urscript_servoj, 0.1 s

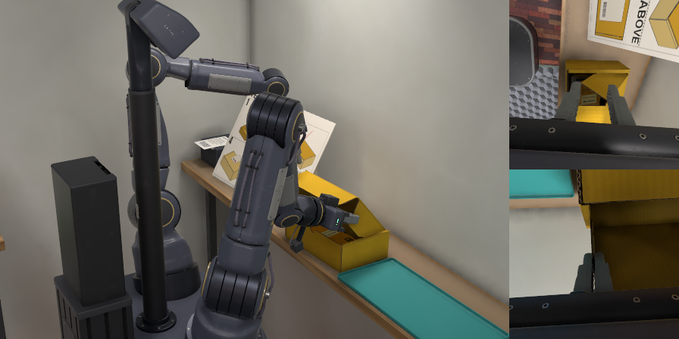R joints -51 27 -15 133 -132 48 146, 471 -35 136, 92 9 -38, -10 99 -3, 2. L joints -7 8 8 99 -25 67 -65, 448 203 202, 24 -1 -97, 97 7 24, 34. Torso joints 457. Base. Camera -553 -1352 939, 46 80 -38, 87 -50 -1
servoj([-0.8950, 0.4786, -0.2667, 2.3262, -2.3085, 0.8373, 2.5486]) # right
rq_move(251) # right
servoj([-0.1268, 0.1357, 0.1439, 1.7229, -0.4440, 1.1657, -1.1267]) # left
rq_move(176) # left
set_torso([0.457])
set_base([0.000, 0.000, 0.0000])

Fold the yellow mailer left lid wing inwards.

servoj([-0.8923, 0.4728, -0.2688, 2.3240, -2.3094, 0.8162, 2.5341]) # right
rq_move(255) # right
servoj([-0.1941, 0.2200, 0.1788, 1.5748, -0.4402, 1.3561, -1.0687]) # left
rq_move(130) # left
set_base([0.000, 0.000, 0.0002])
